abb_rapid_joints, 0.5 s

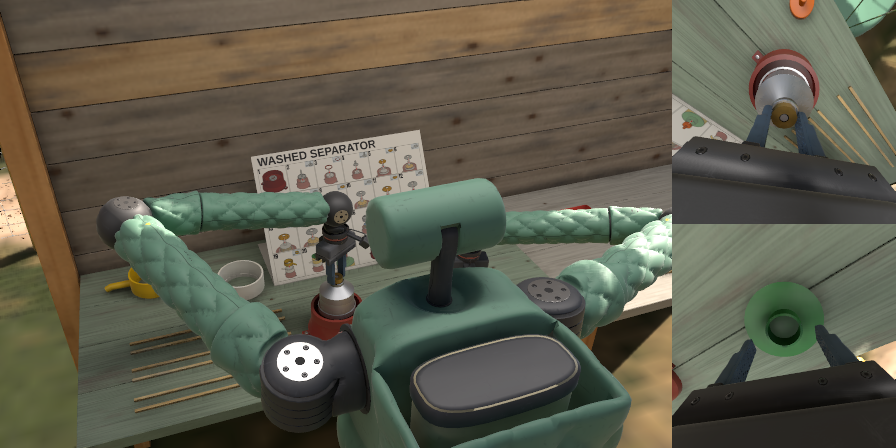R joints 85 74 -100 130 -101 80 -106, 561 -364 72, 1 0 -100, -30 -95 -1, 84. L joints 102 31 -104 120 95 -79 -59, 609 -1 184, 0 1 -100, -54 84 1, 33. Torso joints 629. Base. Camera -657 407 1199, 80 -26 -54, -32 -95 -2
T_ROB_R: MoveAbsJ [85.4,74.2,-99.6,130.0,-100.8,79.6,-105.7], vmax, fine, tool0;
T_ROB_R: g_MoveTo 83.7;
T_ROB_L: MoveAbsJ [102.3,30.8,-103.5,120.4,95.2,-78.9,-59.5], vmax, fine, tool0;
T_ROB_L: g_MoveTo 33.1;
Set_torso [629.1];
Set_base [0.0,0.0,0.0];

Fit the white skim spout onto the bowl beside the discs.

T_ROB_R: MoveAbsJ [85.4,74.2,-99.7,130.0,-100.9,79.5,-105.7], vmax, fine, tool0;
T_ROB_L: MoveAbsJ [101.6,31.0,-103.0,120.6,94.5,-79.2,-81.3], vmax, fine, tool0;
T_ROB_L: g_MoveTo 24.1;
Set_torso [630.2];
Set_base [0.0,-0.1,0.0];
